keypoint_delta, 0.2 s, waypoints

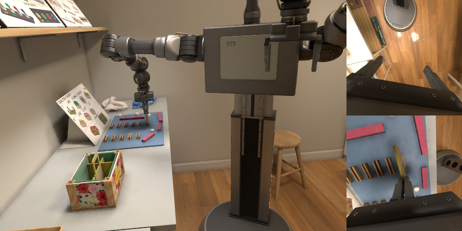R -200 476 1404, 0 100 1, 100 0 5, 4. L 322 137 708, 0 100 0, 91 0 -41, 110. Base. Camera 576, -3 34 94, 100 8 0

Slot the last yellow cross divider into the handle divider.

R496474474505500499496500500 L501500499 B500500500
